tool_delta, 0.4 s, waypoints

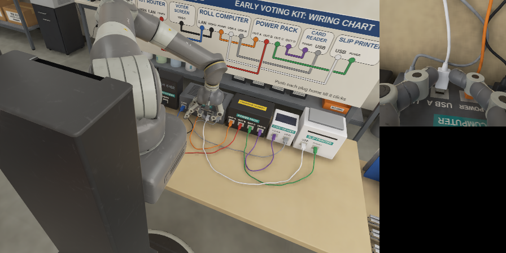R 131 720 890, 3 99 10, -96 0 27, 12, tips 0 -18 175, 30 100 175, 0 18 177, -30 98 175. Base. Camera 775, 4 66 75, 100 -6 0

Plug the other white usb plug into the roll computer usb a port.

R496500506502501501488t500510496i500500500m500483494r500497501 B500500500
